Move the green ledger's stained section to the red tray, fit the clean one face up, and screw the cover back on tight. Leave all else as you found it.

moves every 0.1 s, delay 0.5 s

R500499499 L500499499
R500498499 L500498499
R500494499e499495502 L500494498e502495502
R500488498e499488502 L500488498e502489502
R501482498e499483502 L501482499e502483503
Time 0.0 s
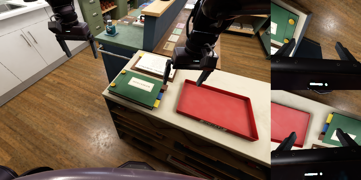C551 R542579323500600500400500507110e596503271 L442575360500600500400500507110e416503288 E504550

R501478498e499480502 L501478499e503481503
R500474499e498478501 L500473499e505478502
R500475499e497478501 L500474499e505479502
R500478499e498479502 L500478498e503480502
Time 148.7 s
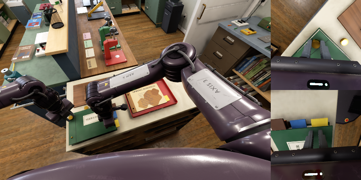C555 R467661306500600500533500406013e533560316 L408659311500600500570500571022e373558254 E494555

L502499498499559500500e501496505
L501500498500558500500
L501500498500558500500
L501500498500559500500
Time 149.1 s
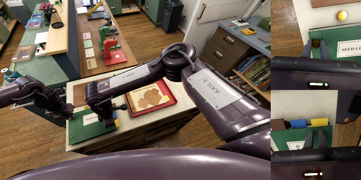C555 R467660305500600500533500406013e532560316 L408659311500600501600500491022e373557254 E494555

L501500498500559500500e501495505
L501499498500558501500
L501499498500545501500
L501499499500522500500
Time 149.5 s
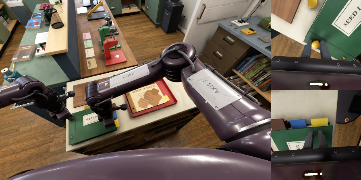C555 R466661306500600500533500406013e532560316 L408659311500600500555500417022e373556255 E494555

hold
hold
L501499499500500500510
L501499499500500500508
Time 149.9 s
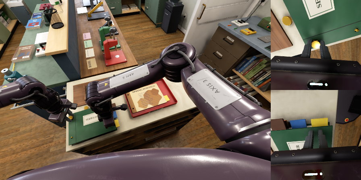C555 R466661306500600500533500406013e532560316 L408659311500600500477500403022e373554256 E494555

hold
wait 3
L501499499500496500500
L501499499500475500500
L501500500500453500500
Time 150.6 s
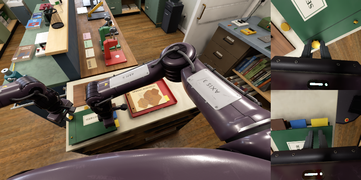C555 R466661306500600500533500406013e532560316 L408659311500600500472500404022e373554256 E494555

L500500500500443500500
L500499499500441500500e500502501
L501499499500441500500
L501499500500442500500
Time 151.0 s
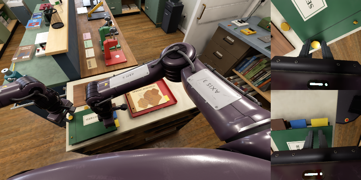C555 R466661306500600500533500406013e532560316 L408659311500600500480500402030e373555256 E494555

L500499499500442500500
L501499499500441500500e500501501
L501499499500441500500
L501499499500442500500
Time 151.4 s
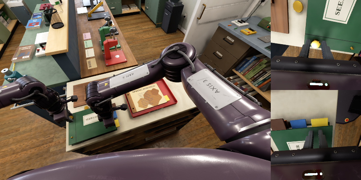C555 R466660306500600500533500406013e532560316 L408659311500600500560500420030e373556255 E494555

L501500499500442500500
L501500499500441500500
L501499499500441500500e501500503
L501499499500442500500
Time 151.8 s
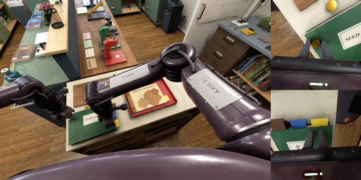C555 R466660306500600500533500406013e532560316 L408659311500600500600500497030e373557255 E494555

L501499500500442500500
L501499499499442500500
L501499499500442500500
L501499500500441500500
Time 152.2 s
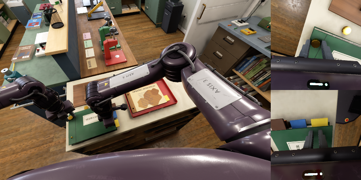C555 R466660306500600500533500406013e532560316 L408659311500600500565500576030e372558254 E494555

L501499499500441500500e501500503
L501500499500442500500
L501499500500442500500
L500499499500441500500
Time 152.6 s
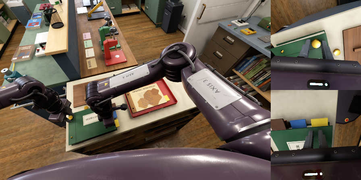C555 R466660306500600500533500406013e532560316 L408659311500600500483500599030e372559253 E494555

L501499499500441500500
L501500499500441500500
L501500499500442500500e501500503
L501499499500446500482
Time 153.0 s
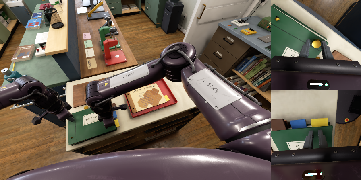C555 R466660306500600500533500406013e532560316 L408659311500600501412500548030e372560253 E494555

L501498500500466500500
L501500499500488500500
hold
hold
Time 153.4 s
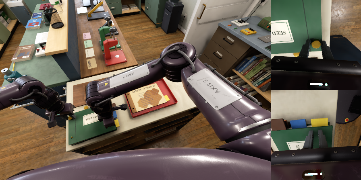C555 R466660306500600500533500406013e532560316 L408659311500600500408500462030e372561253 E494555

hold
L501499499500504500500
L501499499500525500500
L501499499500547500500
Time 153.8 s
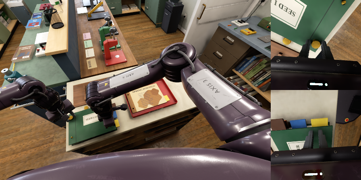C555 R466661306500600500533500406013e532560316 L408659311500600500431500428023e372561253 E494555

L501499499500556500500
L501499500500558500500e501497504
L502499500500559500500
L502499500500559500500
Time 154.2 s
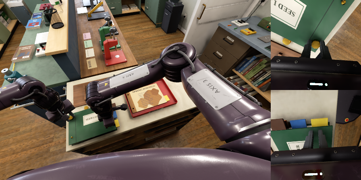C555 R466661306500600500533500406013e532560316 L408659311500600500425500433023e372561253 E494555

L502499500500559500500
L502499499500559500500
L502499499500558500500e501496504
L503499499500558500500
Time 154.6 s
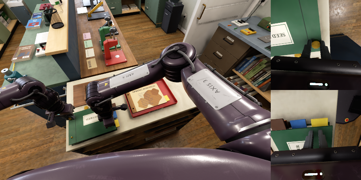C555 R467661306500600500533500406013e532560316 L408659311500600500401500512023e373560253 E494555

L503499499500559500500
L503499499500559500500
L503499499500559500500
L503499498500559500500e501496504
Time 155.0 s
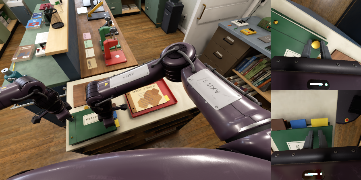C555 R467661306500600500533500406013e532560316 L408659311500600500447500585023e373559254 E494555

L503499498500559500500
L503499498500559500500
L502499498499558500500
L502499498499558500500
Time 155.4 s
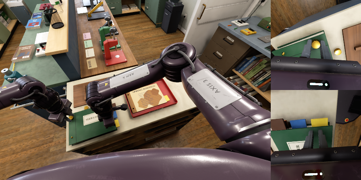C555 R467661306500600500533500406013e533560316 L408659311500600500532500595022e373559254 E494555

L502499498499559500500e501495505
L502499498500559500500
L502499498500559500500
L501499498500559500500
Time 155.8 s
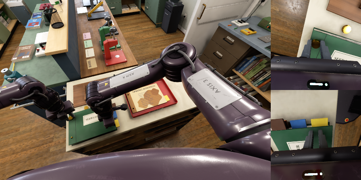C555 R467660306500600500533500406013e533560316 L408659311500600501594500534022e373557254 E494555

L501499498500558500500
L501499498500558501500e501496505
L501499498500559501500
L501499499500555500500
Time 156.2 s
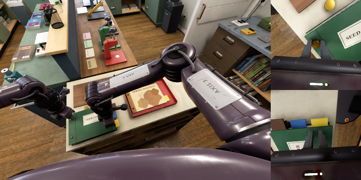C555 R467661306500600500533500406013e532560316 L408660311500600501586500448022e373556255 E494555

L501499499500534500500
hold
hold
hold
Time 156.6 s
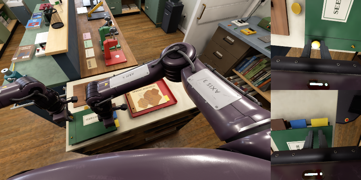C555 R466660306500600500533500406013e532560316 L408659311500600500514500401022e373555256 E494555

L501499499500500500510
L501499499500500500508
hold
hold
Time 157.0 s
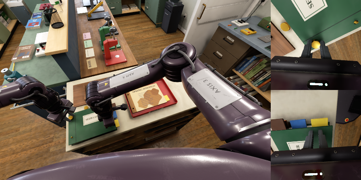C555 R466660306500600500533500406013e532560316 L408659311500600500473500404022e373554256 E494555

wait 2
L501499499500487500500
L501499499500463500500
L501499499500447500500e501501503
L500499499500442500500
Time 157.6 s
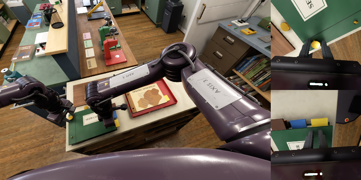C555 R466660306500600500533500406013e532560316 L408659311500600500472500404030e373554256 E494555

L501499500500441500500
L501500499500441500500
L500500499500442500500
L500499499500442500500e501500503
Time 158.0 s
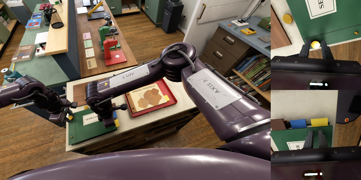C555 R466661306500600500533500406013e532560316 L408659311500600500520500402030e373555256 E494555

L501499500500441500500
L502499500500441500500
L501499498500442500500
L500499499500442500500
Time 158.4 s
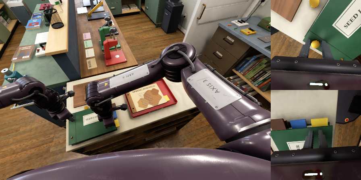C555 R466661306500600500533500406013e532560316 L408660311500600500589500454030e373557255 E494555

L501499499500441500500
L501499499500441500500
L501500499500442500500e501501503
L501500500500442500500
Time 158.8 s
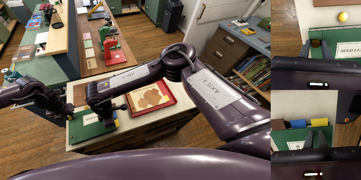C555 R466661306500600500533500406013e532560316 L408659311500600500592500540030e372558254 E494555

L501499500500442500500
L501499499500441500500
L501499499500441500500
L501499499500442500500e501500503
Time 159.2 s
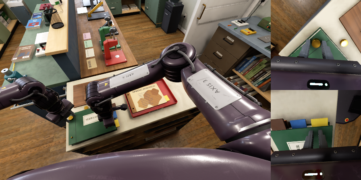C555 R466661306500600500533500406013e532560316 L408659311500600500526500596030e372559254 E494555

L501499499500442500500
L501499500500441500500
L501500499500441499500
L501499499500442499500
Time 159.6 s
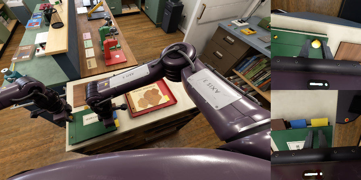C555 R466660306500600500533500406013e532560316 L408659311500600501442499581030e372560253 E494555

L501499499500442500500
L501499499500441500500e501500503
L501499499500454500482
L501499500500479500500
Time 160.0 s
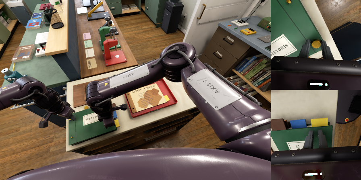C555 R466661306500600500533500406013e532560316 L408660311500600500400500506030e372561253 E494555

L501500499500495500500
hold
hold
hold
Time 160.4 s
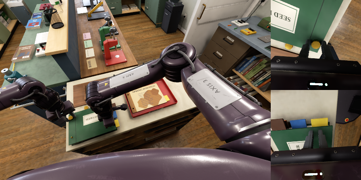C555 R466661306500600500533500406013e532560316 L408659311500600500427500431030e372561253 E494555

hold
hold
L501499500500513500500
L501499500500537500500
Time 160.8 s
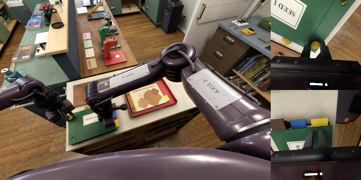C555 R466661306500600500533500406013e532560316 L408659311500600500431500428023e372561253 E494555

L501499500500553500500
L501499500500558500500
L501499500500559500500e501497504
L502499500500559500500
L502499500500558500500
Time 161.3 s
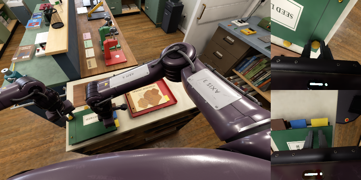C555 R466661306500600500533500406013e532560316 L408659311500600500414500448023e372561253 E494555

L502499500500558500500
L502499500500559500500
L503499500500559500500e500496503
L503499499500559500500
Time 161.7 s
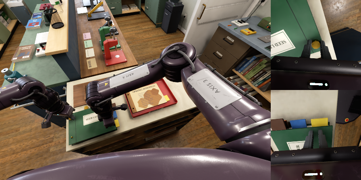C555 R467661306500600500533500406013e532560316 L408660311500600500406500534023e373560254 E494555

L503499499500559500500
L503499499500559500500
L503499498500559500500e501496504
L503499498500558500500
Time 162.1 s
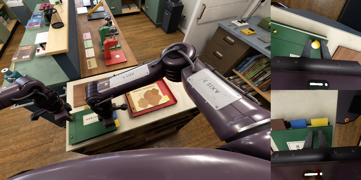C555 R467661306500600500533500406013e533560316 L407660311500600500467500594023e373559254 E494555

L503499498500559500500
L503499498500559500500
L503499498500559500500
L502499497500559500500e501496503
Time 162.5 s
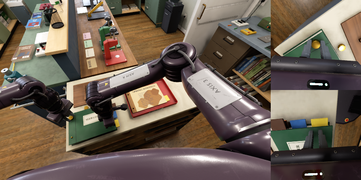C555 R467660306500600500533500406013e533560316 L408660311500600500553500585023e373558254 E494555

L502499497499559500500
L502499497499558500500
L501499498500558500500
L501499498500559500500
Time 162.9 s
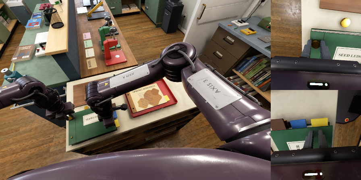C555 R467660306500600500533500406013e533560316 L408660311500600501599500512023e373558255 E494555

L501499498500559500500e500494504
L501499498500558501500
L501499498500559501500
L500499499500546500500
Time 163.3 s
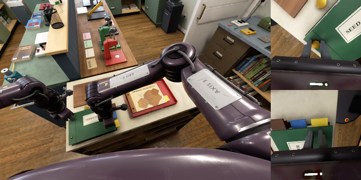C555 R467661306500600500533500406013e532560316 L408660311500600500572500431023e373557255 E494555

L500499499500521500500
L500499499500505500500
hold
hold
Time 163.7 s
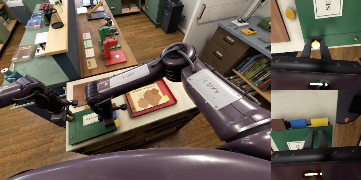C555 R466661306500600500533500406013e532560316 L408660311500600500491500400023e373555256 E494555

L501499499500500500510
L501499499500500500508
hold
hold
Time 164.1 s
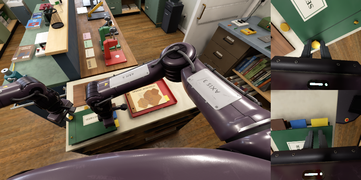C555 R466661306500600500533500406013e532560316 L408660311500600500472500404023e373555256 E494555

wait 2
L501499500500486500500
L501499500500463500500
L500499499500447500500
L500499499500442501500e500501502
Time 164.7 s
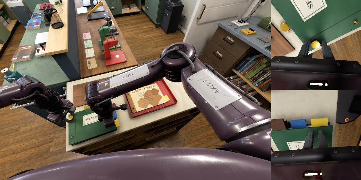C555 R466661306500600500533500406013e532560316 L408660311500600500472500404031e373555256 E494555

L501499499500441501500
L501499500500441500500
L501500499500441500500
L501499499501442500500
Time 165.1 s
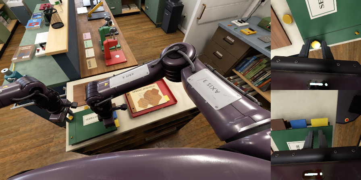C555 R466661306500600500533500406013e532560316 L408660311500600500520500402031e373556255 E494555

L501499499501442500500e500501500
L501499499500441500500
L501499500500441500500
L501500499500442500500
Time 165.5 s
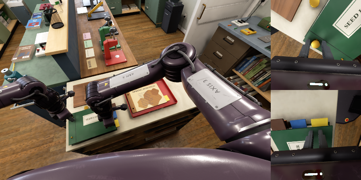C555 R466661306500600500533500406013e532560316 L408660311500600500589500454031e373557255 E494555

L501499499500442500500
L501499499500441500500e501500503
L500499499500441500500
L501499500500442500500
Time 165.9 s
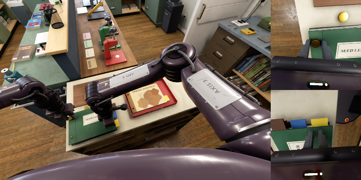C555 R466661306500600500533500406013e532560316 L408660311500600500592500540031e373558255 E494555

L501500499500442500500
L501499499500442500500
L501499499500441500500
L501499499500441500500e501500503
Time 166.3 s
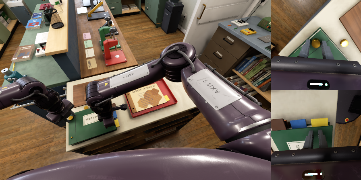C555 R466661306500600500533500406013e532560316 L408660311500600500526500596031e373558254 E494555

L501499499500442500500
L501499500500442500500
L501500499500441500500
L501500499500441500500
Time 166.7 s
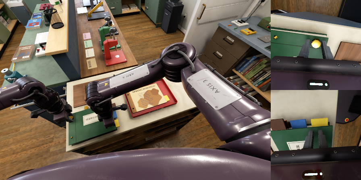C555 R466661306500600500533500406013e532560316 L408660311500600500442500581031e372560253 E494555

L501499499500442500500
L501499499500442500500e500500501
L501499499500455500481
L501499500501478500500
